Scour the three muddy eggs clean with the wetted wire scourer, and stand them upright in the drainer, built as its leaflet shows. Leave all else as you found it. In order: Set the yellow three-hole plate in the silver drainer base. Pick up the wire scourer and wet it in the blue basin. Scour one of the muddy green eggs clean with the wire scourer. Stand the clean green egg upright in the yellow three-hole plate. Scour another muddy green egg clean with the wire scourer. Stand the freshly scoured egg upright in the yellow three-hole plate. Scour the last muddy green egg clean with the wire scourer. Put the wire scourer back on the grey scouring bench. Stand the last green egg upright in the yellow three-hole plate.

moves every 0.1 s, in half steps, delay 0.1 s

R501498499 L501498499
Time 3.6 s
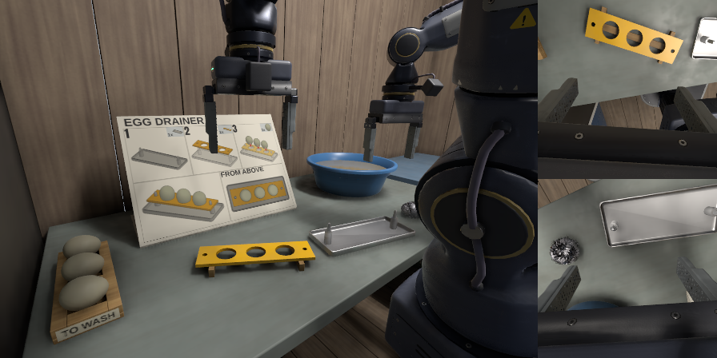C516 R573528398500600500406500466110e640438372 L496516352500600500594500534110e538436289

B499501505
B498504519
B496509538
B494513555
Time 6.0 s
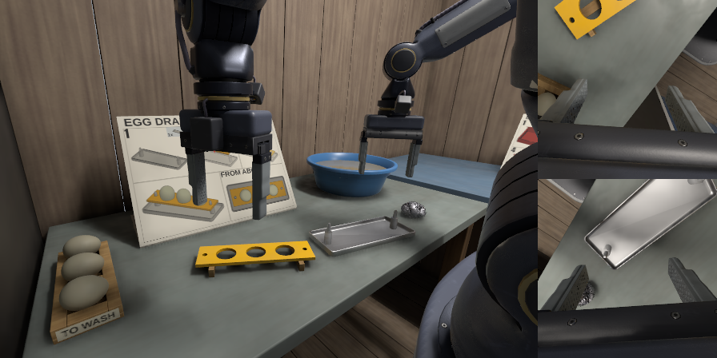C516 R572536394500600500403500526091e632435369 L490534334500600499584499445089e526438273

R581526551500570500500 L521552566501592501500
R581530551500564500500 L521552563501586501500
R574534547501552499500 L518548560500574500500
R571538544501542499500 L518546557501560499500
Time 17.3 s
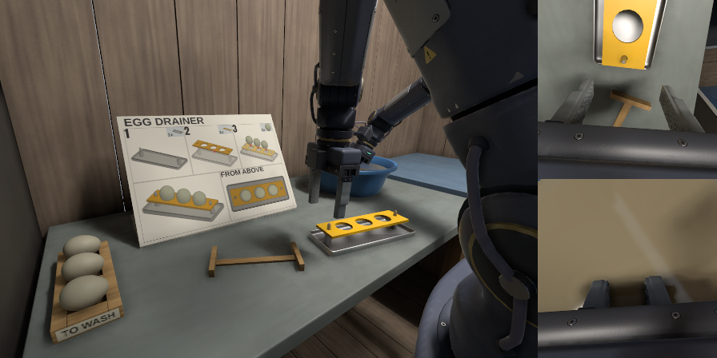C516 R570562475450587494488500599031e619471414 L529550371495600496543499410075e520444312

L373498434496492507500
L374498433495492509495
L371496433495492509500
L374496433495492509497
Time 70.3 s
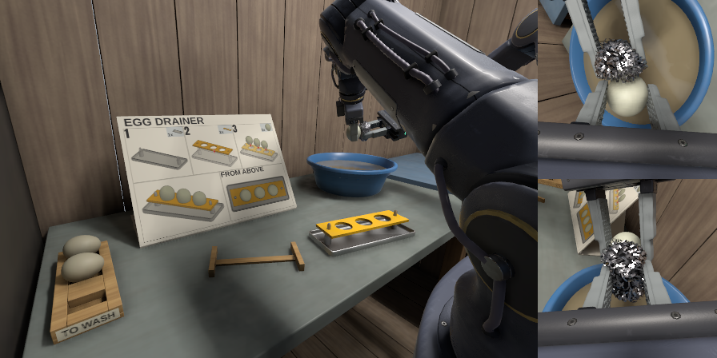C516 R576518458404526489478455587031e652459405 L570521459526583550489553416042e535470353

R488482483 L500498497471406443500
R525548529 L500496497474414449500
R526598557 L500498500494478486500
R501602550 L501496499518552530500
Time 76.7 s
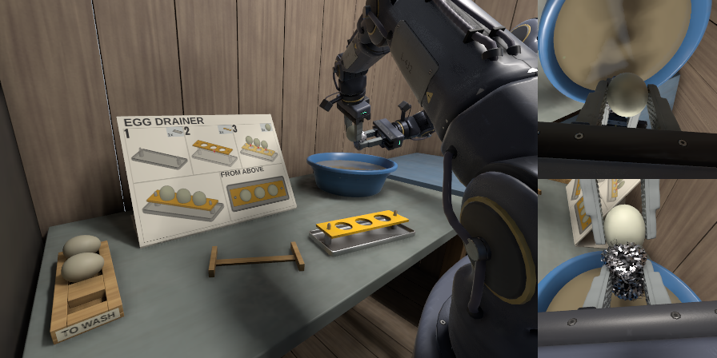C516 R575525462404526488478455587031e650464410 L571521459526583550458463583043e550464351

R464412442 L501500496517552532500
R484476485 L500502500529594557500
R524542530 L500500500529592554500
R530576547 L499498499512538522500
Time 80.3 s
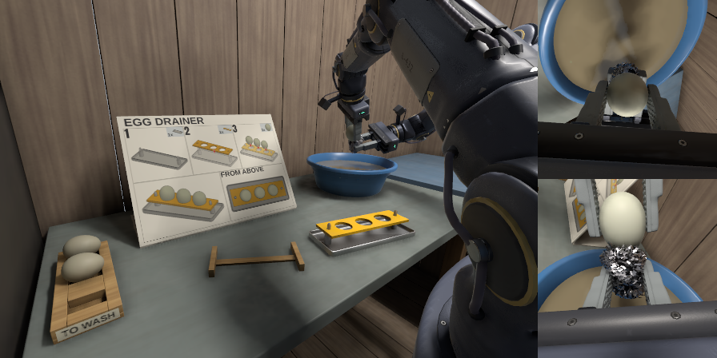C516 R571530464404526488477455586031e649467412 L570521459526583550477455586042e550464351

L501500499500500500500
hold
L500498497
hold
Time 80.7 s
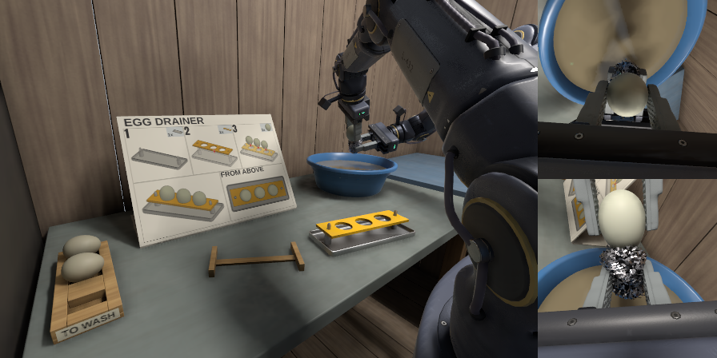C516 R571531464404526488477455587031e649467412 L571521459526583550477455586042e550464351

R501496496 L497496486
R506496497 L492494465
R510494498 L483492433499500501500
R517492499 L472494398496500502500e467432426
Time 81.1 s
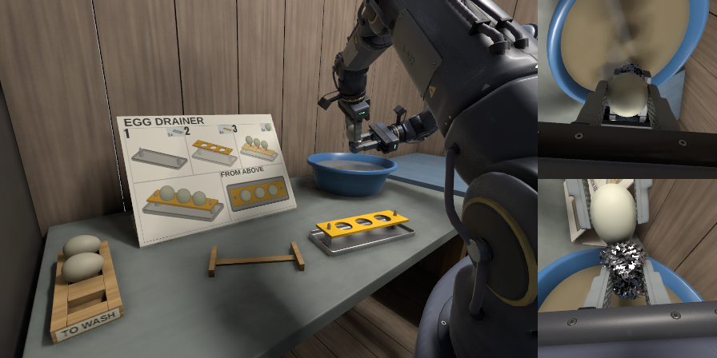C516 R572531464404526488477455587031e649467412 L570521455526583550477455586042e549461349

R518494501500500497500 L465504378489500506500e468434419
R519500504498502490500 L462518367482500511500
R510508507494508480500 L465534370472502515500
R503520511489512468500 L464550371464502518500
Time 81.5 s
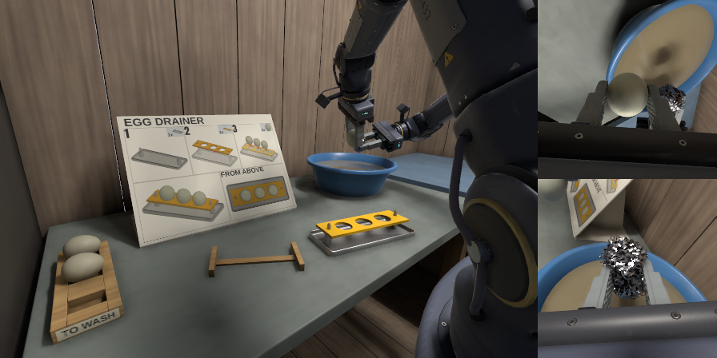C516 R576530465405530489476457587031e650466411 L563523430522588543480461590042e543447333

R496532513483516454500 L464560374458500521500
R491544516481522441500 L464564377456500522500
R488550519479524440500 L466564384460500520500
R488554519482522446500 L469562392468500517500
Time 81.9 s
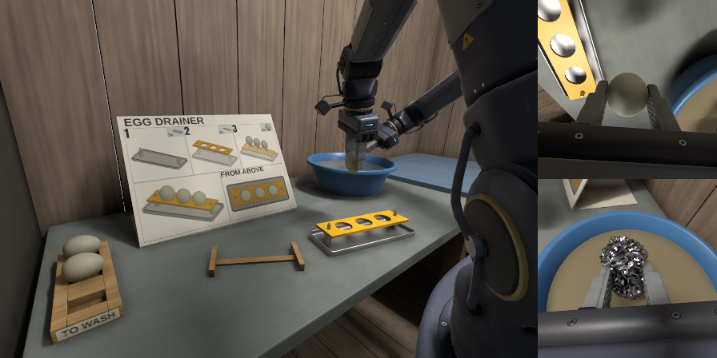C516 R575538468419559495477477594031e643461408 L556535405509598517484485598042e545443326

R487560518484518453500 L472562401475500512500
R486562515487514464500 L475556415483502509500
R486564515490510472500 L480546433
R486566515493508478500 L488532454496500502500
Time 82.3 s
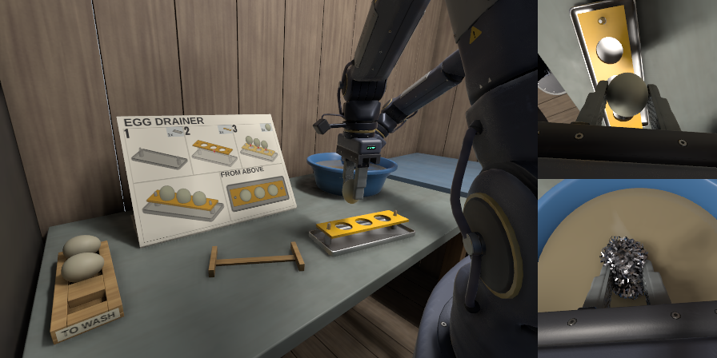C516 R572551472440580495484494598031e629463410 L550548386501600501485499599042e546441324

R488556510495508482500 L495518473
R490542507497506486500 L498508487500500500500
R496524504
R497510500500500497500
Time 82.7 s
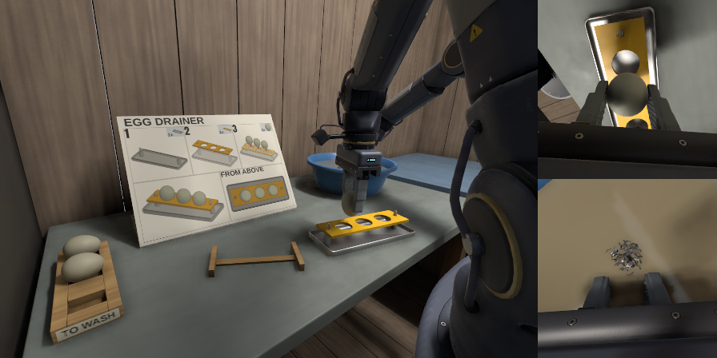C516 R570561475450586494488499599031e620470414 L549552382501600500485500599042e546441323

hold
hold
hold
hold
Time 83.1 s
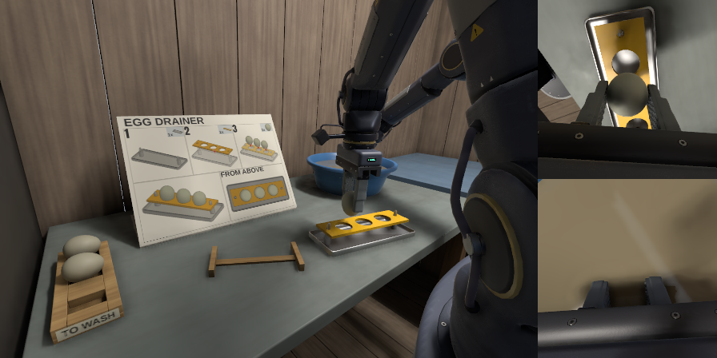C516 R570562475450587494487500599031e619471414 L549552382500600500485500599042e546441323

hold
hold
hold
L494506495
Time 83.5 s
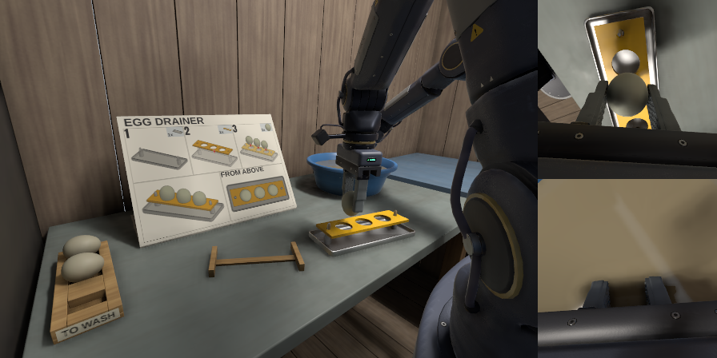C516 R570562475450587494487500599031e619471414 L549552382500600500485500599042e546441323

L487514493
L483522492
L483528492
L488532492
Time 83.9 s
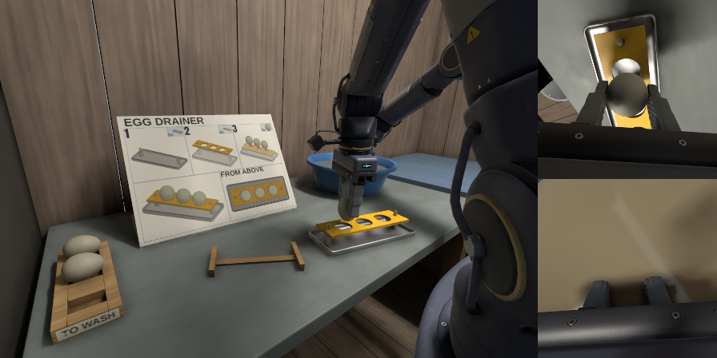C516 R570562475450587494487500599031e619471414 L547555381501600500485500599042e545442324

L494532495
L500522497
L500514497500500500515
hold
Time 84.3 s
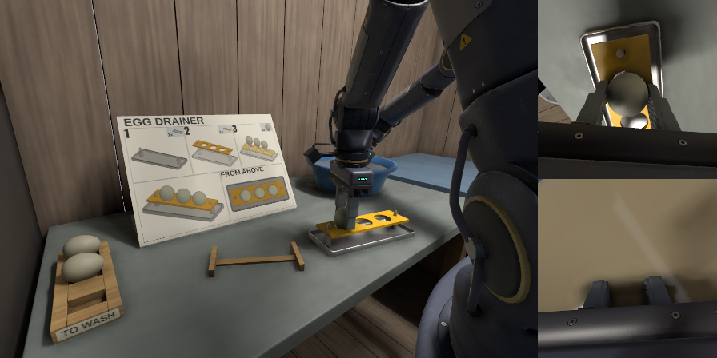C516 R570562475450587494487500599031e619471414 L546561381500600500485500599042e544444328

hold
hold
hold
hold
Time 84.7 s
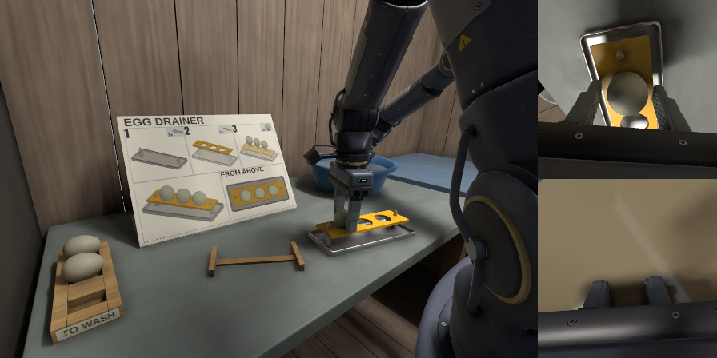C516 R570562475450587494487500599031e619471414 L546561381501600500485500599057e544444328

hold
hold
L500486497
L497472497
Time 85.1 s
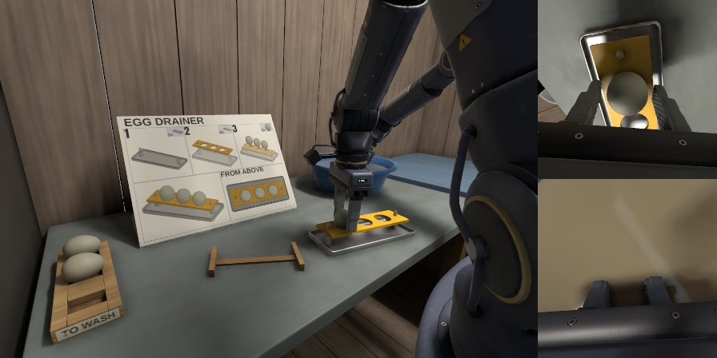C516 R570562475450587494487500599031e619471414 L546561381501600500485500599057e544444328

L484454494500498500500
L467448486500494500500
L438458476500492500500
L411472467500490500500
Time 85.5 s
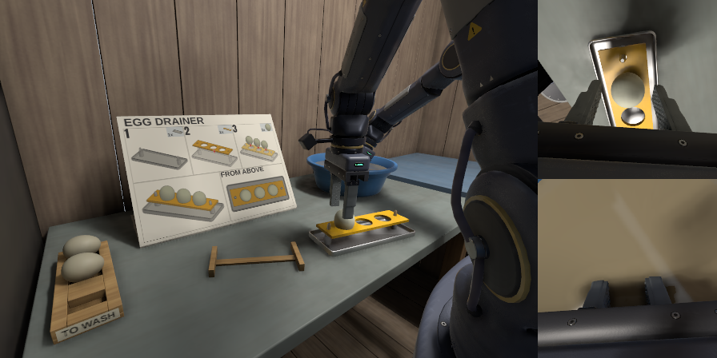C516 R570562475450587494487500599031e619471414 L541552379501600501483500599057e543441322

L387486461500488500500
L375494455500488500500
L368498452500486500500
L365498452500486500500
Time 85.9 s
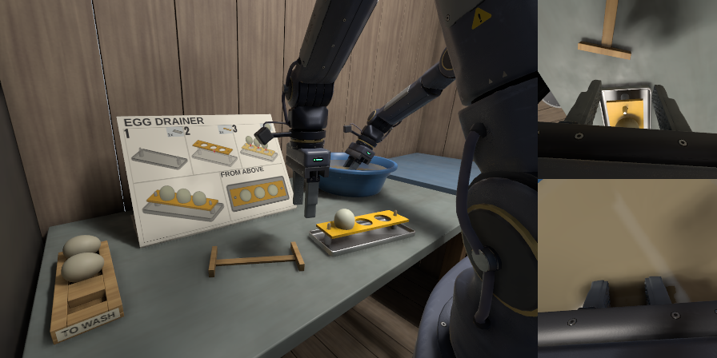C516 R570562475450587494487500599031e619471414 L518550371501600500475500597057e534440314

L365498452499486501500
L369498453499486501500
L368498452499484501500
L369498453500484500500
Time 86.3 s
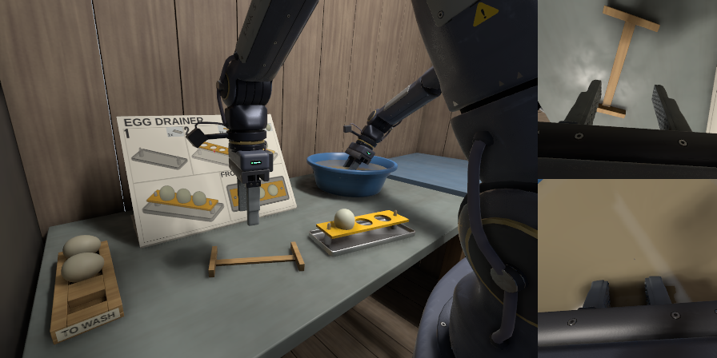C516 R570562475450587494487500599031e619471414 L490550362501600500465500594057e524441310

L366498453500484500500
L366498453501484501500
L368496454500486503500
L371498454500486503500
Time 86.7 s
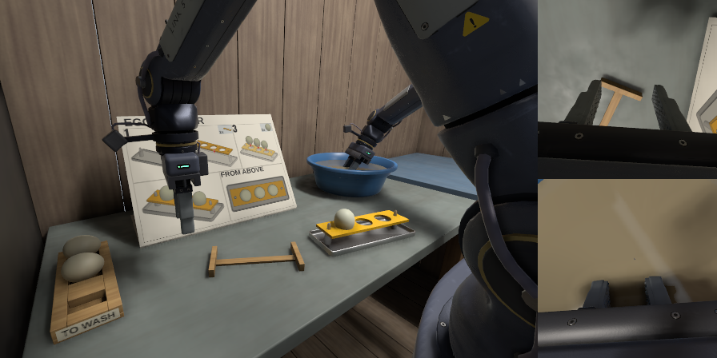C516 R570562475450587494487500599031e619471414 L463549353501600500455500589057e514446310

L375500455499486501500
L386506458500486500500
L398512463501488501500
L412518468501490501500
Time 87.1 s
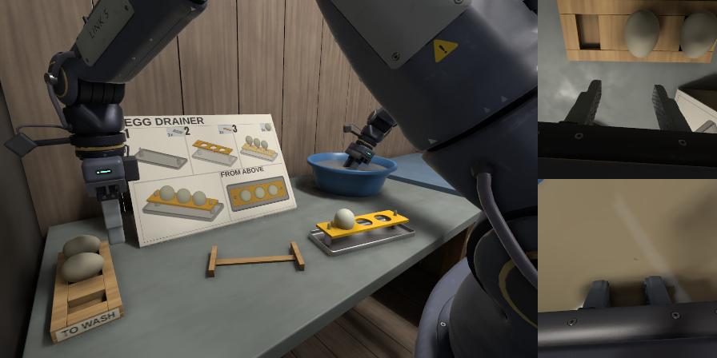C516 R570562475450587494487499599031e619471414 L438550344501600500446501584057e502455312

L440516480499492501500
R501498499 L463512487499492501500
L486506495
L497500497501498501500
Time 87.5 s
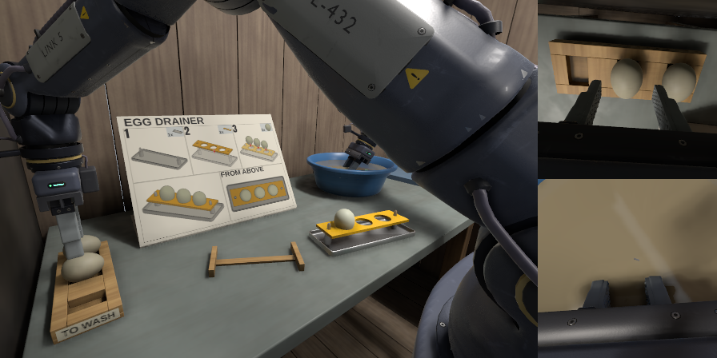C516 R570562475450587494487499599031e619471414 L426553340501600500441501581057e494464313

L501498499
hold
hold
hold
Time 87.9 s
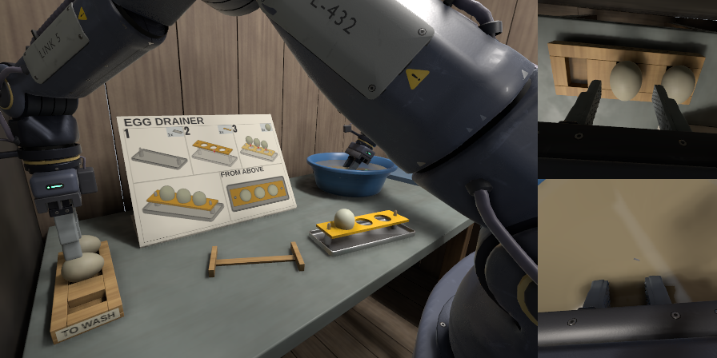C516 R570562475450587494487500599031e619471414 L426554340500600500441500581057e493465313

hold
L503498500
hold
hold
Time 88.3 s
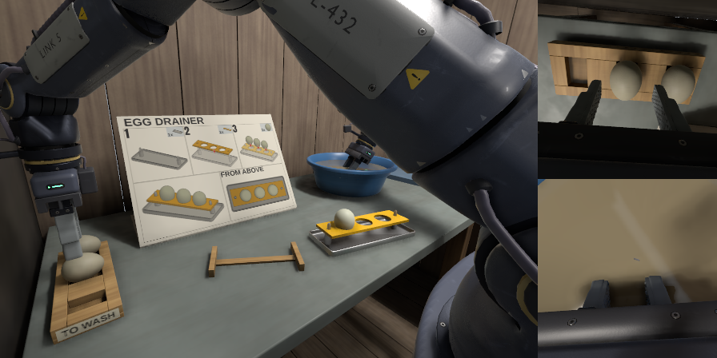C516 R570562475450587494487500599031e619471414 L426553340500600500441500581057e493465313

hold
L503506497
L503516497
L504532496
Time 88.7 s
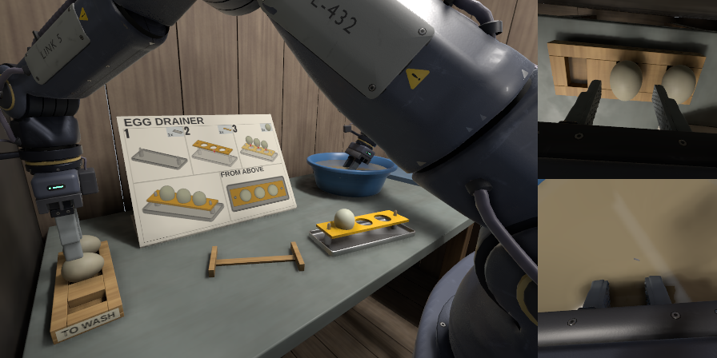C516 R570562475450587494487500599031e619471414 L426554340500600500441500581057e493465313

L501540496
L503540497
L501534499500498500495
L501524499
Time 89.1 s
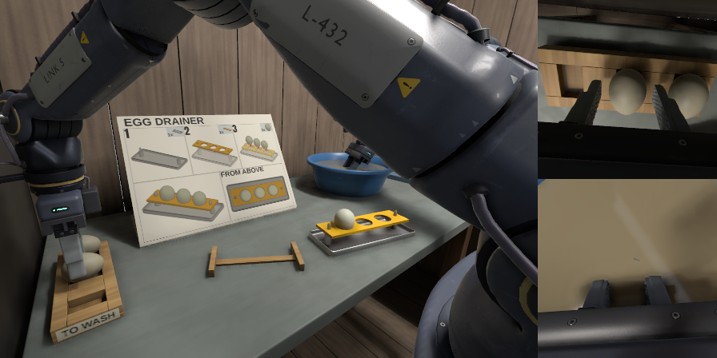C516 R570562475450587494487500599031e619471414 L427562340500600500441500581057e492467314

L501514499
L501504499
L501500499500500500495
hold
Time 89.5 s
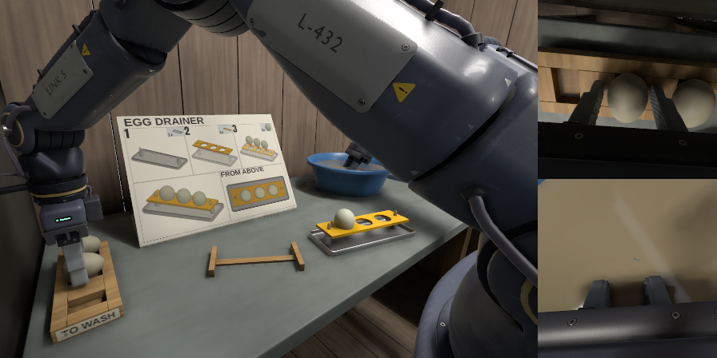C516 R570562475450587494487500599031e619471414 L426565340500600500440500580048e491469315

L501498499500500500495
hold
L501498499501500501495
hold
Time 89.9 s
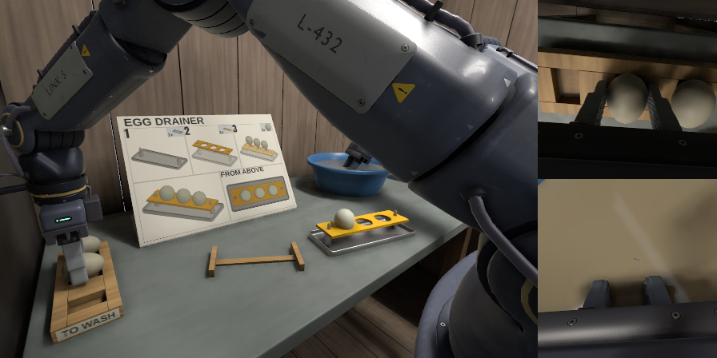C516 R570562475450587494487500599031e619471414 L426565340501600500440500580044e491469315

L501498499500500500495
hold
hold
L501484499
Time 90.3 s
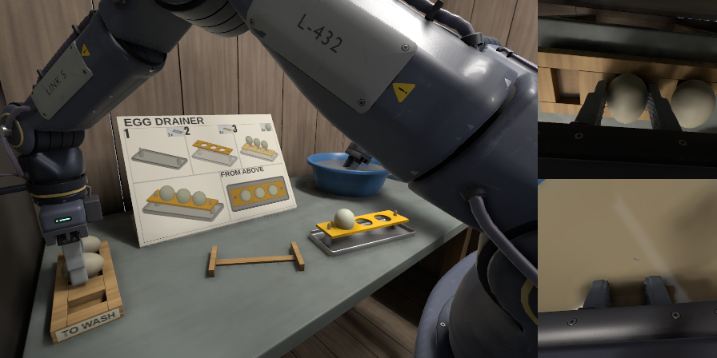C516 R570562475450587494487500599031e619471414 L426565340500600500440500580044e491469314

L503468500
L510448507
L520436513503504500500
L537434528504518498500
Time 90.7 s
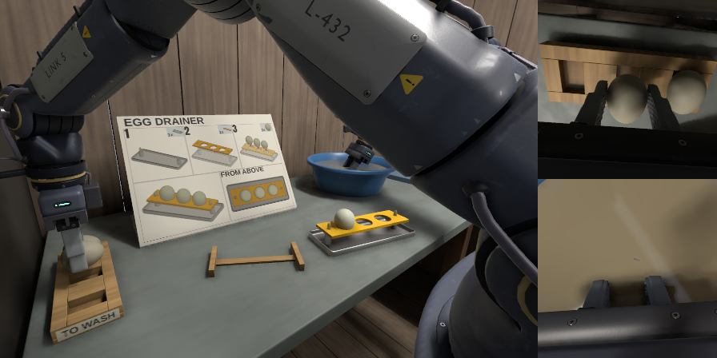C516 R570562475450587494487500599031e619471414 L428558341500600500440500580044e492466314

L554442542506532497500
L575454561510544495500
L589462571513548495500
L601468579514556497500
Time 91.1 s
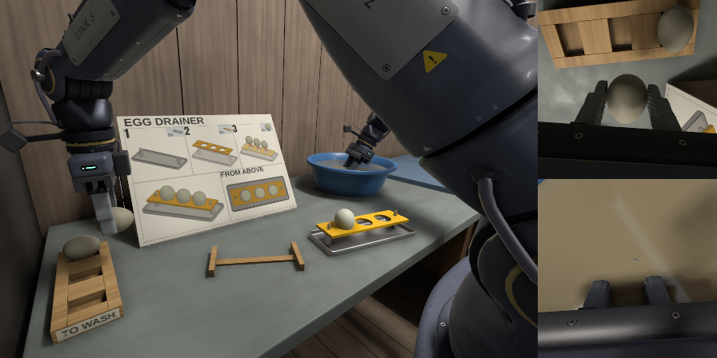C516 R570562475450587494487500599031e619471414 L439547350503600506461496592044e499458311

L607470585517560499500
L608470586518566501500
L607470588519568504500
L605472586519570504500
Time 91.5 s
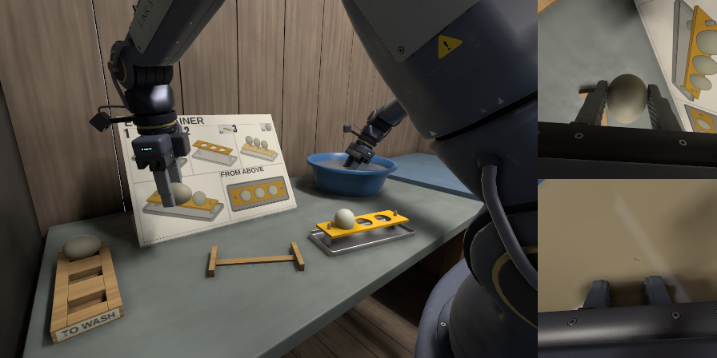C516 R570562475450587494487500599031e619471414 L460541368507599515503485599044e507451309

R501496499 L608472589520574505500
R501488499 L605472584522574509500
R504474498 L608470586525578512500
R507456498501500501500 L605470584523578513500
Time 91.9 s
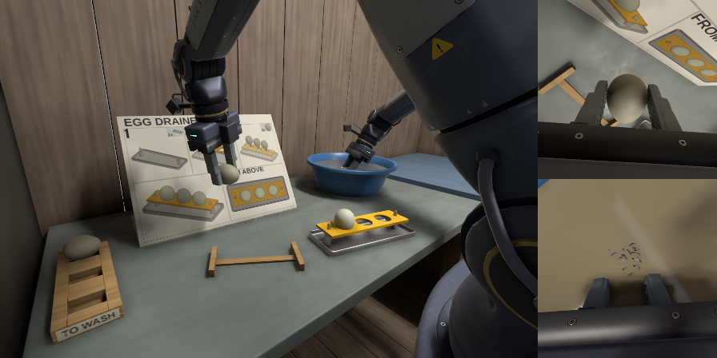C516 R570561475450587494487500599031e619470414 L482536386512596523553474581044e511448309

R508442497502500504500 L607470588525580515500
R511438494503498511500 L608470586528580517500
R515440492505494515500 L607470585529578519500
R518446489508492521500 L607470585529578521500
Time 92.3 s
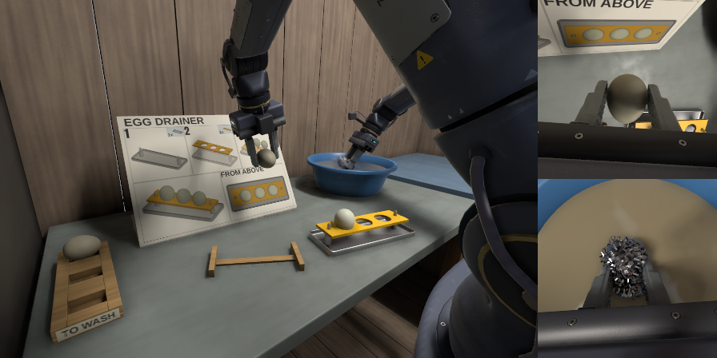C516 R572550474446584495487497599031e622465411 L504530404517593532590472534044e513448313

R519450488510490528500e546480488 L607470588529576524500
R525458485511488535500 L608470586531576526500
R528460482513486536500 L607470585531572526500
R526460481514486538500 L601472582531568526500
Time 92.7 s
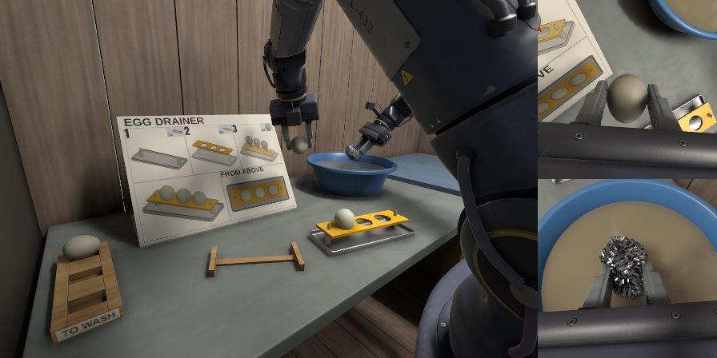C516 R576541472431572496481487597031e632460408 L526524422521589540597487477044e515450321

R526458481513486539500 L601476582529566527500
R529458480513486539500 L599480578528564529500
R529460480513486539500 L595486574525560529500
R527458479514486538500 L589492571525558529500
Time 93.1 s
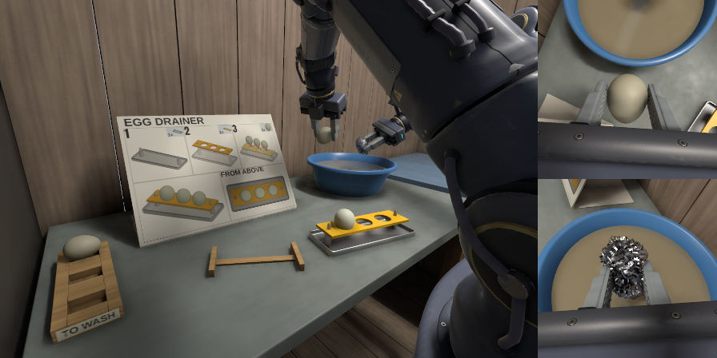C516 R582533469414551495477471593031e644460407 L547520439525585547576513436044e520456333

R525460479513486536500 L583500566521552527500
R516466480513488533500 L582504565518550528500
R508476483508490527500 L576506559517544526500
R494488489505494515500 L557504544515538522500
